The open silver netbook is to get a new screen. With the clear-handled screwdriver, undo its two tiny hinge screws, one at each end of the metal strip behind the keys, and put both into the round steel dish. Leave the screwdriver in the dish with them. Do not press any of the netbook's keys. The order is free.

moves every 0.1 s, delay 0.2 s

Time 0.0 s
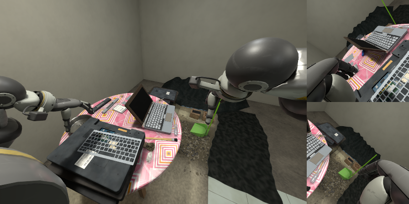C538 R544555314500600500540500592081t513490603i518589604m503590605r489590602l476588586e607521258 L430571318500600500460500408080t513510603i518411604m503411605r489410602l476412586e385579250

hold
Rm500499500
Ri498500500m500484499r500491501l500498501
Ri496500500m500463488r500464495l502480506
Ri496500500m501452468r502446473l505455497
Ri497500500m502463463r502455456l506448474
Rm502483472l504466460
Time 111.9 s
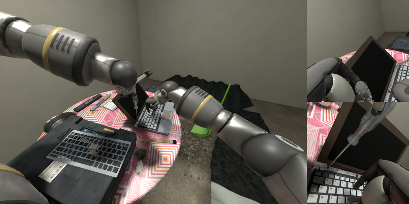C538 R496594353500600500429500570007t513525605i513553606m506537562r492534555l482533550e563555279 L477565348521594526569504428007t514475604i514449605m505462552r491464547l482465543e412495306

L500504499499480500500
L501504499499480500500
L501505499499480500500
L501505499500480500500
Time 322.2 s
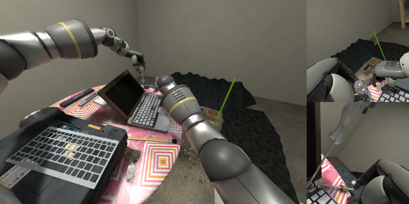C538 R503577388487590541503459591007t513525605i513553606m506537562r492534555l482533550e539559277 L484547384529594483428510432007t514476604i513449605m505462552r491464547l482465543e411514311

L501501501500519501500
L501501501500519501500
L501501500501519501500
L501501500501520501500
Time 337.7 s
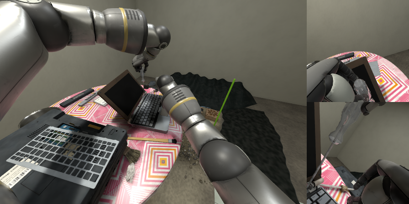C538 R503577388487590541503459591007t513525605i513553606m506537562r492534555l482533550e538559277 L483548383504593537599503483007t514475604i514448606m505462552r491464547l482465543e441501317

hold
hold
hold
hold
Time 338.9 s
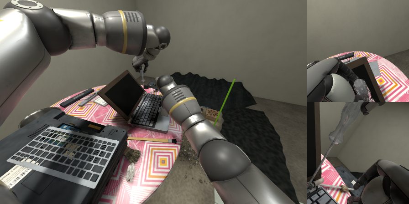C538 R503578388487590541503459591007t513525605i513553606m506537562r492534555l482533550e538559277 L483548383504593538598503483007t514475604i514448606m505462552r491464547l482465543e440501317

L498502500501515500500
L498502501500518501500
L499502501500519501500
L500502501501519501500
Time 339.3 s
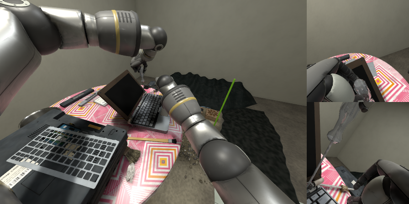C538 R503578388487590541503459591007t513525605i513553606m506537562r492534555l482533550e539559277 L482548382510592539595503468007t514475604i514448606m505462552r491464547l482465543e433501316

L499502501501519501500
L499501500500519501500
L499501500500519501500
L500501501501519501500
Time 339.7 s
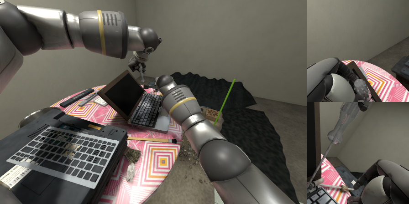C538 R503577388487590541503459591007t513525605i513553606m506537562r492534555l482533550e538559277 L482548382519592535581506442007t515475604i514448606m505462552r491464547l482465543e424501313

L500500501501519501500t499482495i502516494
L500500501501519501500
L500501501501519501500
L499501501500519501500
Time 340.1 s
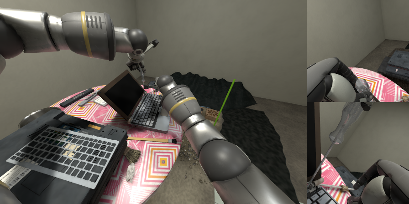C538 R503578388487590541503459591007t513525605i513553606m506537562r492534555l482533550e538559277 L482548382526592530561508421007t520476604i513450605m505462552r491464547l482465543e416502310

L499502501500519501500t498482494
L500501501501519500500
L500501501500519500500t497482494
L500501501500519501500
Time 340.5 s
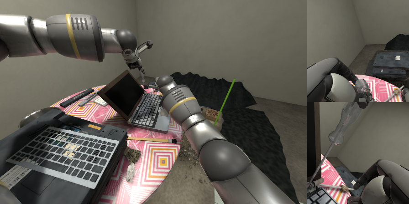C538 R503577388487590541503459591007t513525605i513553606m506537562r492534555l482533550e538559277 L483548382532592522535510407007t519476605i513450605m505462552r491464547l482465543e409505307

L500501501501519501500
L500501501501519501500t497482493
L499502501500519501500
L500502501500519501500
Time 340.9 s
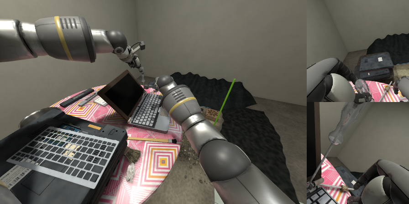C538 R503578388487590541503459591007t513525605i513553606m506537562r492534555l482533550e538559277 L483548382536592513506512401007t518476605i513450605m505462552r491464547l482465543e404507305

L500501501501519501500
L500501501501519502500
L500501501501519502500
L501501501501519501500
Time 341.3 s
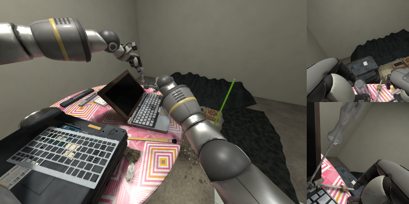C538 R503578388487590541503459591007t513525605i513553606m506537562r492534555l482533550e538559277 L483548382537593503477513403007t515476604i513450605m505462552r491464547l482465543e403508304

L501501502500519501500
L501501501500519502500t499482494i503517493
L501501500501519502500
L501501500501519501500
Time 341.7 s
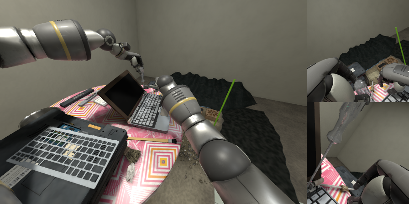C538 R503578388487590541503459591007t513525605i513553606m506537562r492534555l482533550e538559277 L483548383535594494450513414007t515476604i513450605m505462552r491464547l482465543e405511307

L501501501501520501500
L501501501501520502500
L501501501501519502500
L501500501501519501500
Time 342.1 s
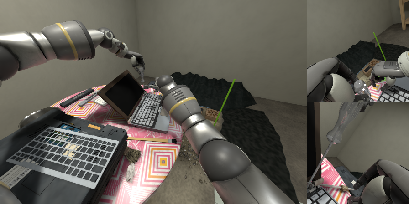C538 R503578388487590541503459591007t513525605i513553606m506537562r492534555l482533550e538559277 L483548383530594486427513433007t514476604i513449605m505462552r491464547l482465543e410514310

L500500501501519501500
L501501500501519502500
L501501500501519502500
L501500500501519501500
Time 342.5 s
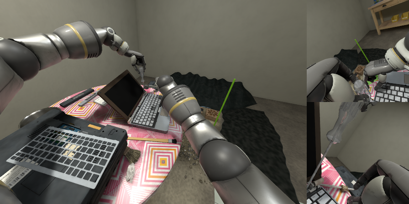C538 R503578388487590541503459591007t513525605i513553606m506537562r492534555l482533550e538559277 L483548383523595479411512457007t514476604i513449605m505462552r491464547l482465543e419516315

L501501501501519501500
L501501501501519502500
L502500500500517502500t499483494
L501501500500510501500
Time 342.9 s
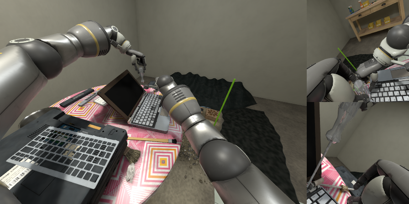C538 R503578388487590541503459591007t513525605i513553606m506537562r492534555l482533550e538559277 L483548383514596475402511485007t514476604i513449605m505462552r491464547l482465543e434517320

L500501500
hold
hold
hold
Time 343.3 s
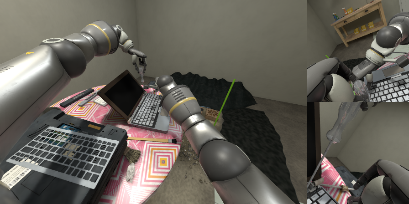C538 R503578388487590541503459591007t513525605i513553606m506537562r492534555l482533550e539559277 L483548382510596474401510497007t512476604i513449605m505462552r491464547l482465543e442517321

L500502499
L500502499501498500500
L499502500500491499500
L499503501499484499500
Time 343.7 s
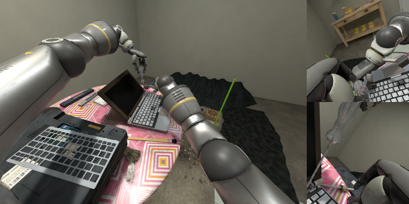C538 R503578388487590541503459591007t513525605i513553606m506537562r492534555l482533550e538559277 L483548382510596474401510497007t512476604i513450605m505462552r491464547l482465543e439517320

L499503500499482499500
L499503500499481498500
L499503501499481498500
L499504500499481499500t503482494
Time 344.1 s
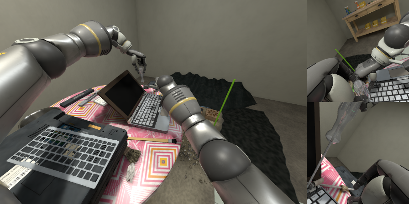C538 R503578388487590541503459591007t513525605i513553606m506537562r492534555l482533550e538559277 L483548382517596476404511475007t512476604i513450605m505462552r491464547l482465543e424516317

L499504500499481499500
L498504500499481498500
L499504500499481498500
L500504500499481499500
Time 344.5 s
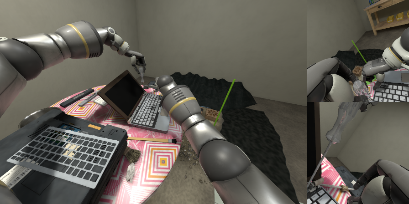C538 R503578388487590541503459591007t513525605i513553606m506537562r492534555l482533550e538559277 L483548382525595481415512449007t511476604i513450605m505462552r491464547l482465543e413515312

L500504500499481499500
L499504499499481499500
L499504499499481499500t505482495
L499504500499481498500
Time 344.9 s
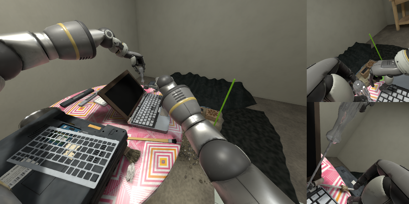C538 R503578388487590541503459591007t513525605i513553606m506537562r492534555l482533550e538559277 L483548382531594488433513427007t510476604i513449605m505462552r491464547l482465543e407512308

L499504500499481498500t507482495
L500504499499481499500
L500504499499481499500
L500504500499481499500
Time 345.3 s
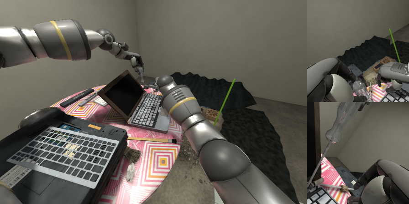C538 R503578388487590541503459591007t513525605i513553606m506537562r492534555l482533550e539559277 L483548382536593497456513411007t510476604i513450605m505462552r491464547l482465543e404508305

L500504500499481499500
L500505499499480499500t508482494
L500505499499480498500
L500505500499481498500
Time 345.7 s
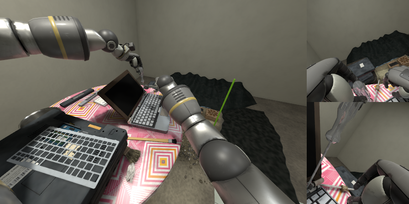C538 R503578388487590541503459591007t513525605i513553606m506537562r492534555l482533550e538559277 L483548382537593506483513402007t510476604i513450605m505462552r491464547l482465543e404504304

L500505500499481499500
L500504500499480499500t509482495i502516494
L500504500499480499500
L501505499499481499500
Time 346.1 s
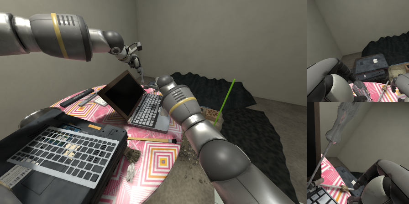C538 R503578388487590541503459591007t513525605i513553606m506537562r492534555l482533550e538559277 L482548382536592515511512401007t510476604i513449605m505462552r491464547l482465543e407501305

L501505499499481499500
L500505500499480499500
L501505500498480499500t510482494i503516494
L501505500498481499500
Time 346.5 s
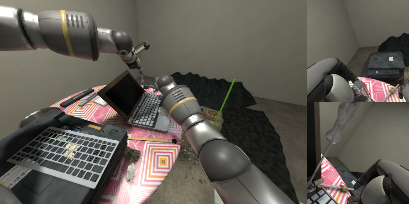C538 R503577388487590541503459591007t513525605i513553606m506537562r492534555l482533550e538559277 L482548382533591524539510408007t510476604i513449605m505462552r491464547l482465543e412498307

L501505500499481499500
L500505499499480499500
L501506499499480499500
L501505500499481499500
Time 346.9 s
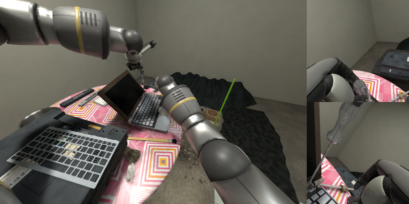C538 R503578388487590541503459591007t513525605i513553606m506537562r492534555l482533550e538559277 L482548382527591531563508423007t512475604i514449606m505462552r491464547l482465543e420495310

L501505500498481499500
L501506500498480498500
L501506500499480499500
L501505500499481499500
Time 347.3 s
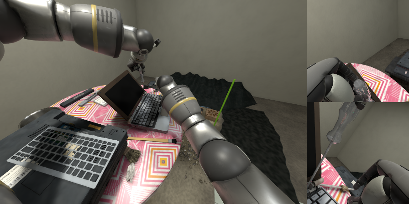C538 R503578388487590541503459591007t513525605i513553606m506537562r492534555l482533550e538559277 L483548382519591536582505444007t512475604i514449606m505462552r491464547l482465543e429494312

L501505500498481499500
L501505500498481499500
L502505500499481499500
L502505501499481498500
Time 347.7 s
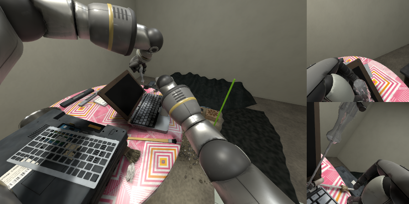C538 R503578388487590541503459591007t513525605i513553606m506537562r492534555l482533550e538559277 L482548382510591539595503469007t512475604i514449606m505462552r491464547l482465543e438494314

L502505501499481498500t509483494i501518493
L501505501498482499500
L500505500498489500500
Li503516494
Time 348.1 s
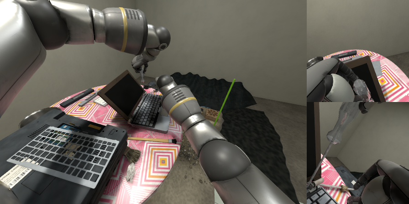C538 R503578388487590541503459591007t513525605i513553606m506537562r492534555l482533550e538559277 L483548382501592540600500496007t513475604i513449605m505462552r491464547l482465543e443505319

L499505501500498500500
L500505501
Lt504483495
L501504501500500499500
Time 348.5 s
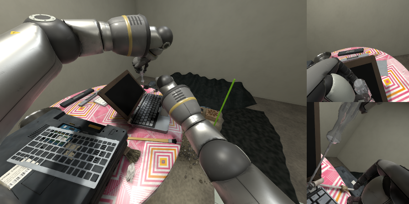C538 R503577388487590541503459591007t513525605i513553606m506537562r492534555l482533550e538559277 L482548381498592539600501503007t516475604i513449605m505462552r491464547l482465543e444507319

L501503501
L500503500500502499500
L499502500500509500500
L499502501500515501500
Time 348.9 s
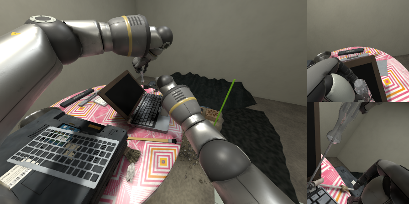C538 R503578388487590541503459591007t513525605i513553606m506537562r492534555l482533550e538559277 L483548381499592540600500502007t515476604i513449605m505462552r491464547l482465543e443507319

L499502501501518501500
L499501501501519501500
L499501501501518501500
L500502500501518501500
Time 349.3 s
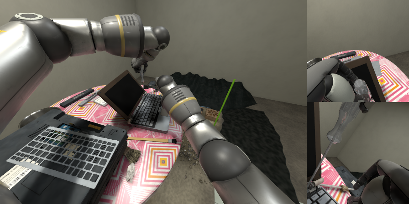C538 R503578388487590541503459591007t513525605i513553606m506537562r492534555l482533550e538559277 L482548381507591540598502479008t514476604i514449605m505462552r491464547l482465543e434506317

L500501500501519501500t499483494i503516494
L499500501501519501500
L499501501500518501500
L500501501500518501500
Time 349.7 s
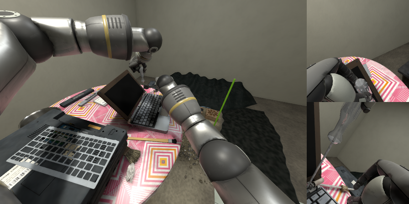C538 R503577388487590541503459591007t513525605i513553606m506537562r492534555l482533550e538559277 L482548381516591538588504453007t519475604i514449605m505462552r491464547l482465543e426505315

L500501501501518501500t498483494i502517493
L499501501501518501500
L499501500501519501500
L499501501501519501500
